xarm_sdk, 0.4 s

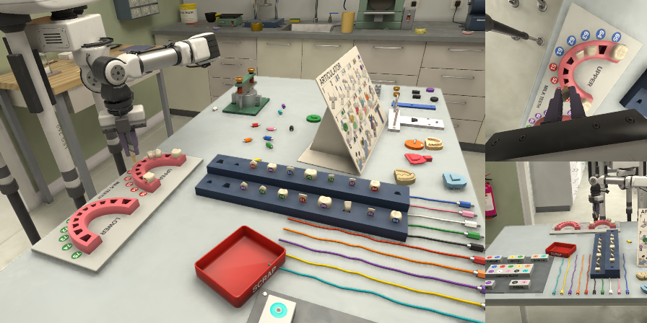R 434 -275 102, 1 1 -100, 92 38 1, 14. Base. Camera 854 -1025 531, -12 85 -52, 99 12 -5
arm.set_servo_cartesian([434.1, -274.7, 102.2, 179.2, -0.1, 112.3])
arm.set_gripper_position(105)
base.move(0.0, 0.0, 0.0)

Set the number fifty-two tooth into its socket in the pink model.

arm.set_servo_cartesian([434.8, -273.4, 83.1, 179.2, -0.1, 112.4])
arm.set_gripper_position(0)
